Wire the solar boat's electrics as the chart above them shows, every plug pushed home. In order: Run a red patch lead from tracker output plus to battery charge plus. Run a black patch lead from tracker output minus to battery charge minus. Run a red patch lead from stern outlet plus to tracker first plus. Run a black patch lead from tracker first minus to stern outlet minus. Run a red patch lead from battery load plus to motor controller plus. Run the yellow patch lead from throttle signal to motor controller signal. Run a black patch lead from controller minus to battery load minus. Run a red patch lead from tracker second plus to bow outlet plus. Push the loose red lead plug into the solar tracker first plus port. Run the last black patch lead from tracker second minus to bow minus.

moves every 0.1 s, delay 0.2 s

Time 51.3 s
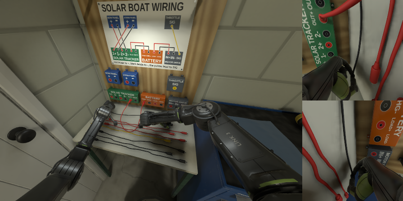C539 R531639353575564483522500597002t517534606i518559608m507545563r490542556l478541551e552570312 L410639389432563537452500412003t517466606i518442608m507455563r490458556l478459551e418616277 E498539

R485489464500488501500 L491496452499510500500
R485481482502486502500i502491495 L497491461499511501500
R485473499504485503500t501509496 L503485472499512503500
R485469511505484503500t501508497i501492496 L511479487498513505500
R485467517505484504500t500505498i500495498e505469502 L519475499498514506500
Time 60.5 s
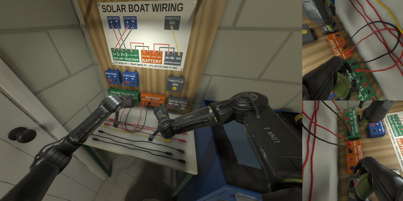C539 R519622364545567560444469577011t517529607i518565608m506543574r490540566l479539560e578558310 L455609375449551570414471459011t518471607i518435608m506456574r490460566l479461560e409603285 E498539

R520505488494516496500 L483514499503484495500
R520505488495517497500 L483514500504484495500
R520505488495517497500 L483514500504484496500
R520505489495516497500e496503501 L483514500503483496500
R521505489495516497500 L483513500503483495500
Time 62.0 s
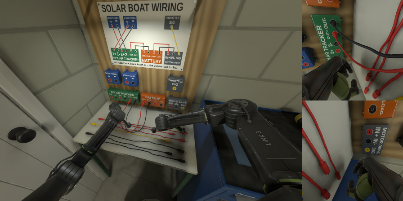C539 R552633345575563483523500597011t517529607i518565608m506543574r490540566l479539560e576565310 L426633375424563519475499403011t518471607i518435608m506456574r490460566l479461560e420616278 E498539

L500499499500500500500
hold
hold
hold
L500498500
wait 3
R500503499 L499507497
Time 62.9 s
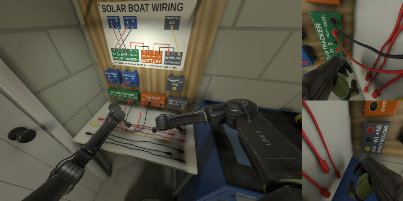C539 R553633344575563482524500597011t517529607i518565608m506543574r490540566l479539560e576565310 L426633375424563519476500403011t518471607i518435608m506456574r490460566l479461560e420616278 E498539

R500507499 L499515495500501500500
R500509499 L499520494
R500509499 L499520494500502500500
R501510499500499500500 L499517496
R501510498 L500512498
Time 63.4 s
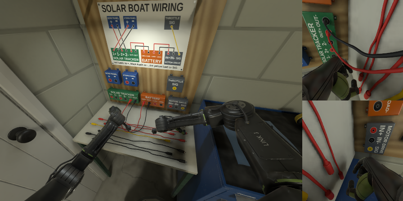C539 R553636344575563482524500597011t517529607i518565608m506543574r490540566l479539560e575567310 L425640374425563519475500403011t518471607i518435608m506456574r490460566l479461560e420618275 E498539

R500510498 L501506500
R500510499 L501501502
R500511499 L501499503
R500512499 L501500502
R500510499 L501503501
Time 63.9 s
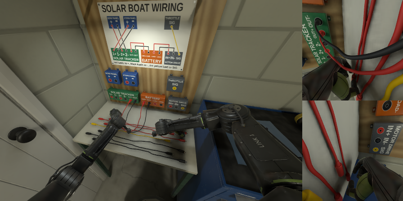C539 R553642344576563482523500597011t517529607i518565608m506543574r490540566l479539560e574571310 L425645374425563520474500403011t517471607i518435608m506456574r490460566l479461560e420619274 E498539

R500506499 L501505500
R500502500
hold
Rt501500500 Lt503500500
hold
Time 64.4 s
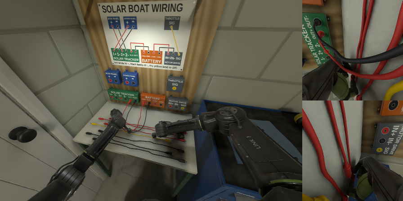C539 R553646345576563482523500597010t517529606i517565608m506543574r490540566l479539560e573574310 L426646375425563520474500404011t515471606i518435608m506456574r490460566l479461560e421619275 E498539

Lt504500500
Rt502501500 L500504500
L500505500
Lt505500501i499499500
hold
Lt506500501
hold
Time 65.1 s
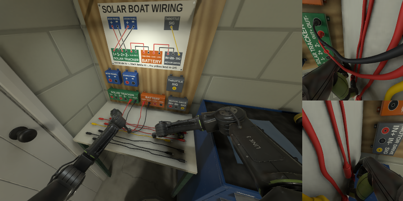C539 R553646345576563482523500597010t517529606i517565608m506543574r490540566l479539560e572574310 L425646375425563520474500404011t516471606i517435608m506456574r490460566l479461560e421619275 E498539

Rt503500500
L500506499t506500500
L500507499t507500500
hold
Li500501500
R500502500 Lt508499501
Rt503500501
Rt502505501i501495501 Lt505500501i501505500
Rt501505500 Lt502500501
Ri501495500 Li501505500
Ri500494499 Lt501500500i500505500
Ri501494499 Lt502500500i501505500
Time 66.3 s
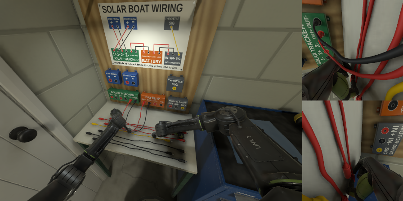C539 R553646345576563483523499597007t517531607i518563609m506543574r490540566l479539560e573574310 L425646376425563520474500404010t516472606i518438608m506456574r490460566l479461560e421619276 E498539

Rt500501500 Li501506500
Rt500498500i500499499
Rt501501499i501496498m500500499r500500499l500500499 Li500506499
Rt501505497i501493496m500500497r500500497l500500497 Li501506499
Rt501508496i502490495l501500497 Li501506499
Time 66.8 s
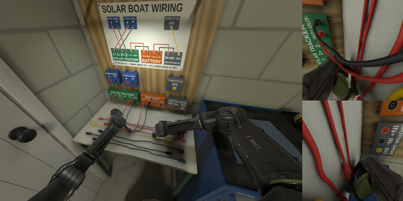C539 R553646345576563483523499597003t517534606i518560608m506543574r490540566l479539560e572574310 L426645376425563521474501404009t515472606i518441609m506456574r490460566l479461560e421619275 E498539

Rt501507497i502492496m500500497r500500497 Li501506499
Rt501507497i502491496m500500497r500500497l501501497
Rm500500497 Li501505499
Rm500500497r500500497 Lt502498500i500502499
Ri501490496m500500497r500501497l500500498 Lt503495498i501505497m500500499r500500498l500500498
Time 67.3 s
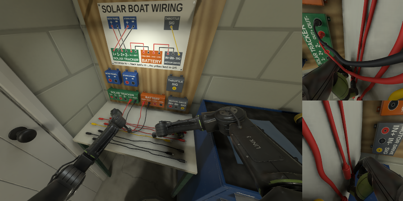C539 R553646345576563483523499597002t518535605i519560607m506543570r490540562l479539556e572574310 L426645376425563521474501404007t515472606i519445608m506456574r490460566l479461560e421619275 E498539

Lt503491497i502508495m500500497r500500497l501500497
Rt501507497m500500497r500501497l500500498 Lt503491496i502510494
Lm500500497r500500497l501499497
Lt502492496i501512494m500500497r500500497
Rm500501498r499501499l500501499 Lm500500497l500500498
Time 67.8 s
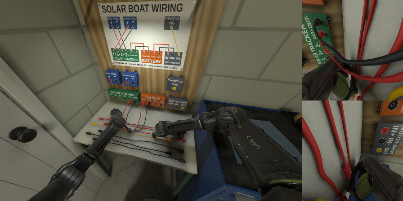C539 R553646345576563483523499597002t518534605i518559608m506544566r490541558l479540553e572574310 L426645376425563521474501404004t516468606i520444608m506456571r490460563l479461557e421619275 E498539

Lm500500497r500500497l500500498
hold
Rm500501500r500501499l500501499 L501511495498500500500t501492495i498512494m500500497r500499497l500499498
hold
L501511496
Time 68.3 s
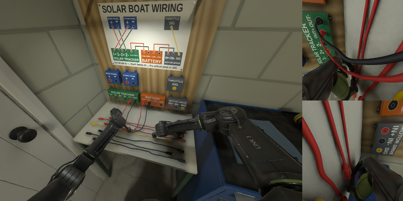C539 R553646345576563483523499597002t518534605i518559608m506545563r490542556l478541551e573574310 L425644376425563521474502403002t517467607i523445609m506456567r490460559l479460554e421619276 E498539

Lt502491495i500513493m500499498r499499499l500499498
hold
hold
L499503498m500500499r500499499
L499497499
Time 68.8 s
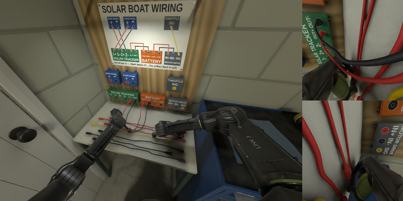C539 R553646346576563483523499597003t518534605i518559608m506545563r490543556l478542551e572574310 L426645376425563521474501404003t515467607i519444609m506455564r490459557l478459551e421619275 E498539

L501492505
L504489511500501500500t502492495i502513493r500499499
L505495513500502500500t501495496i502510495l500499500
L505502512500502501500t501496497i501509496r500499500
L504507507i500509495l500500501
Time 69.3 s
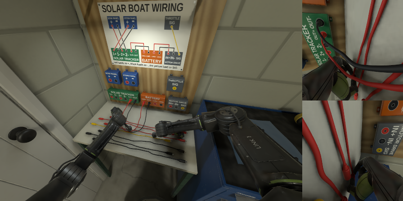C539 R553646345576563483523499597003t518534605i518559608m506545563r490543556l478542551e573574310 L427643378425563521473500404003t517468608i519444610m506455563r490458556l478459551e422617277 E498539

L501507502501501500500i500507496
L500505500t500499499i501502499l500501500
Lt500501500i502499500l500500499
Lt501504500i501497500
Lt500506500i500495500
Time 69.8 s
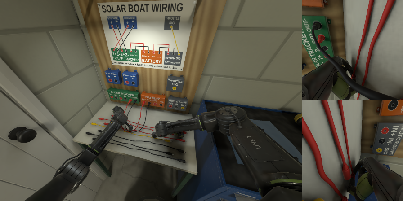C539 R553646345575563483523499597003t518534605i518559608m506545563r490543556l478542551e573574310 L428645382425563523471500404004t517468608i520444610m506455563r490457556l478458551e424616280 E498539

Lt500508499i499488499m500501505r500502503l500500503
Li499487499m500502507r500501503l501501503
Lt500499499i497488499m500502508r500502507l501502506
L500500498t500495500i497493500m500500506r500501504l501501503
L500494498t500495498m500499504l501502503
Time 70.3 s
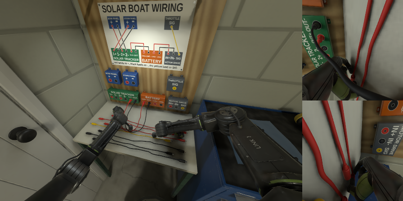C539 R553646345576563483523499597003t518534605i518559608m506545563r490543556l478542551e573574310 L428645382426563523471501404015t517476607i520436607m506457567r490458558l478459553e424616279 E498539

L500485499t500498499i499502500r500501504l501501504
L500476500t500496498i501508498m500500499r500500501l501500501
L500472500t501494498i502511497m500500497r500499498l500499498
L500476499t500501501i500500501m500500501r500500501l500500501
L500483499t501499500i500500501m500500501r500500501l500500501
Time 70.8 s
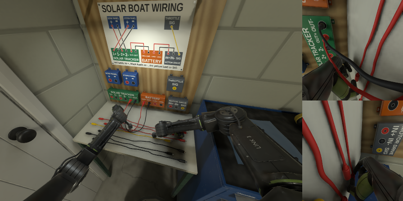C539 R553646345576563483523499597003t518534605i518559608m506545563r490543556l478542551e573574310 L428640381426563523471500404013t517471605i517432607m506456573r490460565l479461558e423616280 E498539

Lt500503502i499497502m500500503r500501504l500501503
L500497499t500501500i500503500m500500501r500500501l500500501
Lt500502501i500500501m500500501r500500501l500500501
hold
L501501500
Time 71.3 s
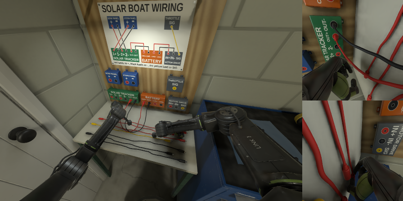C539 R553646345576563483523499597003t518534605i518559608m506545563r490543556l478542551e573574310 L428633381426563523471500404010t518470606i518435607m506457574r490460566l479461559e423614281 E498539

L500507499500501500500
L500514498
L499519497500502500500
L500520498
L500518498500501500500
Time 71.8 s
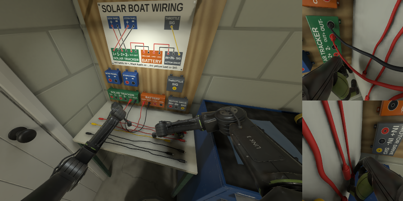C539 R553646345576563483523499597003t518534605i518559608m506545563r490543556l478542551e573574310 L427636381426563523470500405010t518471606i518435608m506457574r490460566l478461559e422615280 E498539

L500514499500501500500
L500509499
L501507499
hold
hold
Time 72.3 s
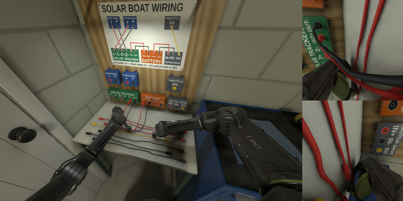C539 R553646345576563483523499597003t518534605i518559608m506545563r490543556l478542551e573574310 L427645381426563525468500405010t518471606i518435608m506457574r490460566l478461559e423617278 E498539

L500502499
Lt500495500i500505500
hold
hold
Li501506500
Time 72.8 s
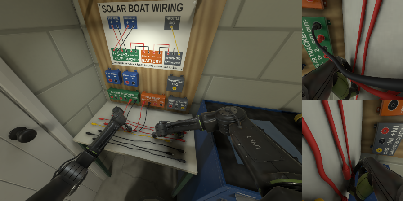C539 R553646345576563483523499597003t518534605i518559608m506545563r490543556l478542551e573574310 L427646381426563525468500405010t517471606i518436608m506457574r490460566l478461559e423617278 E498539

hold
Lt501499500i501506500
Lt501500499i501502498
Lt501496497i501505496m500500498r500500498l500500498
Lt501493496i502508495m500500497r500500497l501500497
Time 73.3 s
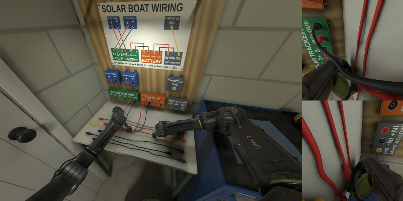C539 R553646345576563483523499597003t518534605i518559608m506545563r490543556l478542551e573574310 L428645381426563526468501405004t517467607i518440609m506457574r490460566l478461559e423617278 E498539

Lm500500497
Lt501492496i502509496m500500497r500500497l501499497
Li501509496m500500497r500500497
Lm500500497l500500498
Lm500500497r500500497l500500498
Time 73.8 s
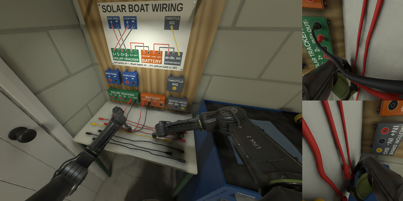C539 R553646345576563483523499597003t518534605i518559608m506545563r490543556l478542551e573574310 L427645381426563525468501405003t518466605i519441607m506457570r490460563l479461556e423617278 E498539

hold
R500502498 Lm500500497r500499497l500499498
R499498498 L501498498
R498494497 L502494497
R495487491500498500500e500491502 L502489493t501493497i502508497m500499498r499499498l500499499
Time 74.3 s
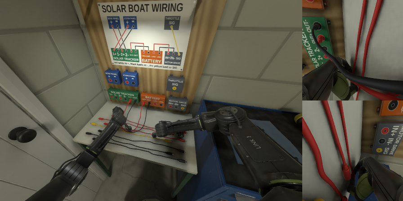C539 R553646345576563483523499597003t518534606i518559608m506545563r490543556l478542551e573574310 L428645381426563525468500405003t518466605i518441607m506457566r490459558l479460553e423617278 E498539

R490483481500496500500t500505498i502494496r500501500 L500486487500501500500t500496498i501505498
R486484469500492500500t499502499i501496497 L499487478500504500500t500497499i500504499r499499499e482503487
R482485463500487500500t499503499i501495497e494486504 L497489472500506500500i500504498r500499500
R478485470500485499500t500504498e488483506 L496492470500508500500
R475483482499484499500t500505498i501494497e488491504 L495494470500509500500t500495498i501505497
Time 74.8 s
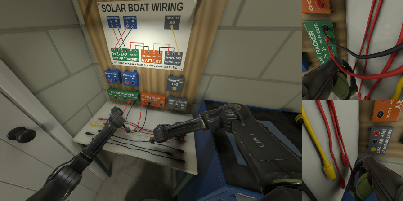C539 R548639335577564490513500599003t518534606i519559608m506545563r490543556l478542551e574570310 L428640374427563528464500407003t518466606i518441608m506456563r490458556l478459551e418618274 E498539

R470479499499484500500t500504498e486488504 L494495471500510500500i501506497
R467475512499484499500t500503499i501496498 L495495473499510501500t501493497i502507497m500499500r500499499
R465472518500484499500r500500501l500500501 L496493478498509503500t501492496i502508496
R466472520500484500500m500500501 L496491484498509504500
R467472521500483500500 L496489490498508505500t501493497
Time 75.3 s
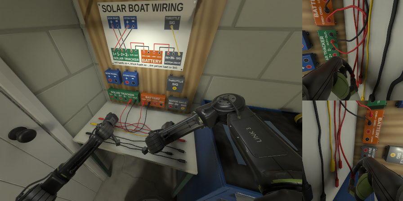C539 R532628333577562514482501598003t517534606i519559608m506545563r490543556l478542551e566562313 L426637359433562540447499415003t517466606i519442608m506455563r490457556l478459551e403618260 E498539

R467472520499483500500 L497488495498507506500t501496498i500504497m500500499l500499499
R467473520499484500500t500504498i500495497e490477500 L497487498497507507500t501497499i500503498
R466473520500484500500t501505498i501494497m500500499r500500499e489478499 L497485500497508507500t500497498m500501500l501500500
R465475521500484500500t500506497i501493496e489481498 L497485502497508507500r500501501l501501501
R464479521500483500500t501507497i502492496l501500499 L497487501497507507500m500500501
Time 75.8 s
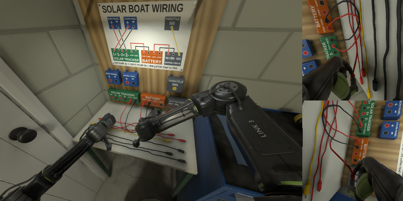C539 R512614346570562536453502588003t517534606i518559608m506545564r490543557l478542552e560550314 L424632356433557548436489424004t518466606i519441608m506455562r490457556l478458551e395613257 E498539

R463479522500483500500t501508496i502491495 L497484501497507507500
R464481523500483500500 L498485501497507508500
R464482523500483501500t501509496 L497486501497507508500
R463482523500483501500e488494499 L496487502497507507500
R463482523500484500500e486493498 L495487502497507507500
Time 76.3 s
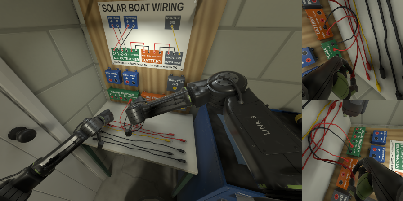C539 R491601359556561556428503569003t518534606i519558608m506545563r490543556l478542551e554542313 L422623357433550555429475435003t518466606i519441608m506455563r490458557l479459552e390606260 E498539

R463482523500484500500e484498499 L494489503497507508500
R463483523500483500500e485501499 L492492504497508508500
R464482524500483501500e486507500 L491492505497508507500
R464482523500483501500e485519502 L491494505497507507500
R465483523500484500500e482526501 L490494505497507507500
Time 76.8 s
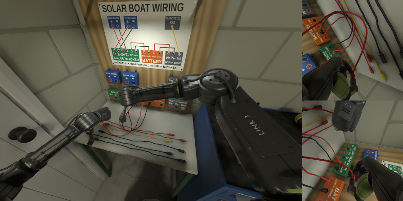C539 R469592373537560570410505543003t518534606i519558608m506545563r490543556l478542551e546540312 L418618359434543561425461447003t518466606i519441608m506455563r490458557l479459552e385599262 E498539

R473487519500487500500e482524500 L492496504498506506500
R482492512500491501500e486517499 L494497502499504504500
R492495505500495501500e493509499 L498497501
hold
Rt501508497i501492496
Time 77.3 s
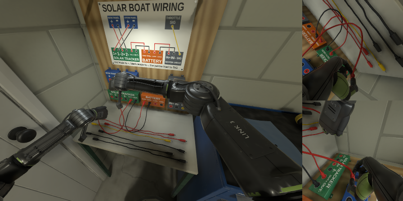C539 R453585383520561577403505522003t518534606i519558608m506545563r490543556l478542551e537549312 L414616362436539566424451457003t518466606i519441608m506455563r490458557l479459552e382594263 E498539

Rt500505498i500495498
Rt500504498
Rl500500501
R502500499m500500501r500500501
hold
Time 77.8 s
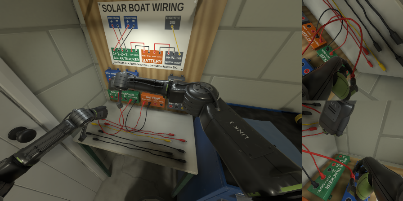C539 R453585383520561577402505521003t518534606i518558608m506545563r490543556l478542551e537550312 L414616362436539566424451457003t518466606i519441608m506455563r490458557l479459552e382594263 E498539

R502499498
hold
hold
hold
hold
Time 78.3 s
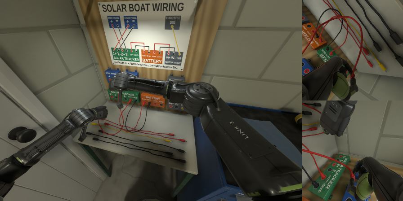C539 R453585383520561577402505521003t518534606i518558608m506545564r490543557l478542552e537550312 L414616362436539566424451457003t518466606i519441608m506455563r490458557l479459552e382594263 E498539

hold
Le507511499
Le514523497
Le519529496
Le523529497
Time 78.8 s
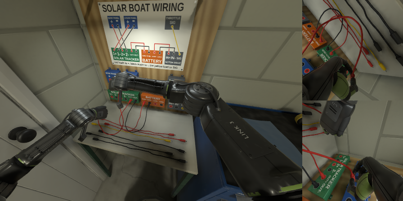C539 R453585383520561577402505521003t518534606i518558608m506545564r490543557l478542552e537550312 L414616362437539567424451457003t518466606i519441608m506455563r490458557l479459552e383596262 E498539

L501499498e526529498
Le528528499
L502499499t501497499i500505498e531527500
L502499499i500504498e534525501
Le536523502
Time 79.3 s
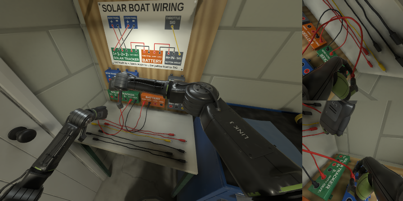C539 R453585383520561577402505521003t518534606i518558608m506545564r490543557l478542552e537550312 L413616362437539567424451457003t518466606i519441608m506455563r490458557l479459552e396612260 E498539

Le538521503
L501499499499500501500e530514503
Le515505503
R501499499
hold
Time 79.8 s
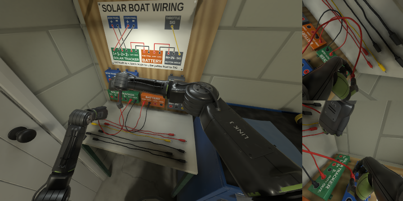C539 R453585383520561577402505521003t518534606i518558608m506545564r490543557l478542552e537550312 L413616362437539567424450457004t518466606i518442608m506455563r490458557l479459552e414623261 E498539

hold
R501499499501500502500 L501495504499503502500
R502499499501500504500 L501491511498507505500
R502499499501500506500 L501488517497510508500
R501499500502500508500 L501487520496512510500
R501500499502500508500 L500489521495513510500i501504498
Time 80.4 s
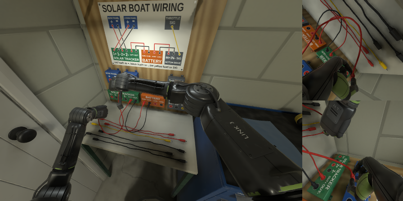C539 R453585383518561577402502521003t518534606i518558608m506545564r490543557l478542552e538551312 L413615365438538569424447462004t518466606i518442608m506455563r490458557l479459552e413621264 E498539

R501499499502500508500 L499494520495513510500t500495498i501505497
R501499499502500508500 L500501519496513510500i501506497r500499499
R502500500502500508500 L500508519496513511500t500493497i501507496
R502499502502500507500 L500513520496513511500m500500499l500499499
R502500504502500506500 L500515520495513510500t501492496i502508495
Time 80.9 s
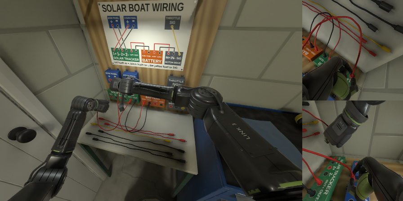C539 R453586384509560579403487521003t518534606i518558608m506545564r490543557l478542552e543555313 L413612377449533579430430484004t518466606i518442608m506455563r490458557l479459552e408612274 E498539

R503499506501500504500 L500515519495513510500
R504499508501500503500 L500514519496513510500t501491496i502509496
R504498510501500502500 L502512520496511509500t500491496
R504499511 L503509522497509507500
R505498512 L506505524498506504500
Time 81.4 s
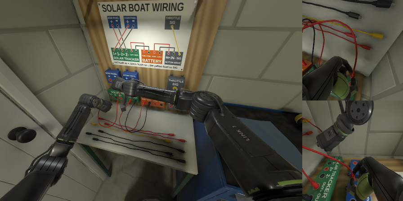C539 R453586387503559581405477520003t518534606i518558608m506545564r490543557l478542552e545560313 L413620389463532587445417506003t518466606i519442608m506455563r490457556l478458551e408606281 E498539

R505498513 L507502525499503502500
R504498510 L507499521
R503499506 L505498514
L503498505
Lt501494497i500507496
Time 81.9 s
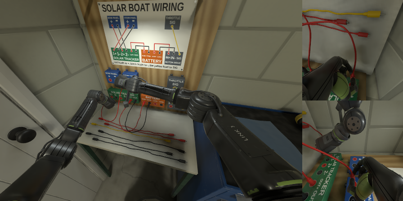C539 R455586394503559581405476520003t518534606i518558608m506545564r490543557l478542552e543559313 L416624402469532589452414514003t517466606i519442608m506455563r490457556l478458551e415598291 E498539

Lt501496498i500504497
Lm500500501
Lr499500501l500501501
hold
hold
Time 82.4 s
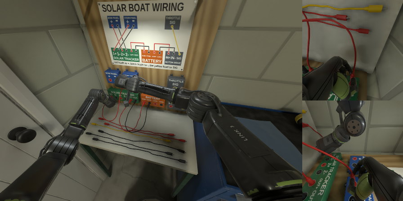C539 R455586395503559581405476520003t518534606i518558608m506545564r490543557l478542552e543559313 L416624404469532589452414514004t518466606i518442608m506455563r490457556l478458551e416597293 E498539

hold
hold
R503498502 L502497503
R505498506 L503497507
R504498507500500501500 L504498508
R502499505 L503499506
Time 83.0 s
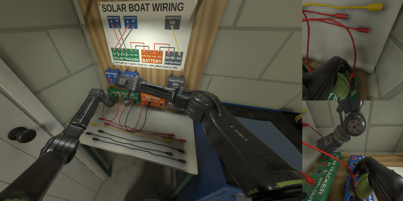C539 R456586396503559581405476520003t518534606i518558608m506545564r490543557l478542552e543559313 L416623405469532589452414514004t518466606i518441608m506455563r489457557l478459552e416596294 E498539

R501499503 L502499503
R501499501 L502499501
R501498501e494496500 L502498501
R502498501 L502498502
R503497501
